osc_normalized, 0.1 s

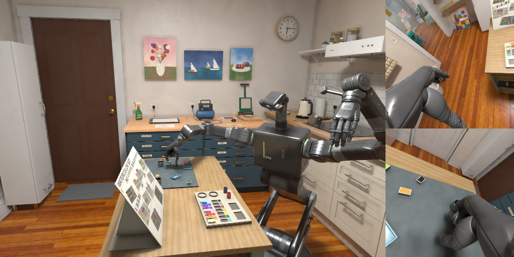R 408 -560 77, 4 4 -100, 42 -91 -2, 27, tips 15 18 125, 15 76 125, 6 43 74, -10 40 66, -22 39 60. L 413 341 398, 0 0 -100, -100 0 0, 96, tips 15 12 123, 21 -106 124, 4 -106 125, -13 -107 122, -28 -104 102. Base. Camera 1378 493 632, -72 -65 -23, -67 74 0

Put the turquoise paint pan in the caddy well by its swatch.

[-0.044, -0.108, -0.027, -0.016, 0.014, -0.027, 0.43, 0.000, 0.000, 0.000, 0.000, 0.000, 0.000, 0.000, 0.000, 0.000, 0.000, 0.000, 0.000, 0.000, 0.000, 0.000, -0.003, -0.001, 0.002, 0.000, 0.000, 0.000, -1.00, 0.000, 0.000, 0.000, 0.000, 0.000, 0.000, 0.000, 0.000, 0.000, 0.000, 0.000, 0.000, 0.000, 0.000, 0.000, 0.000, 0.000, 0.000]
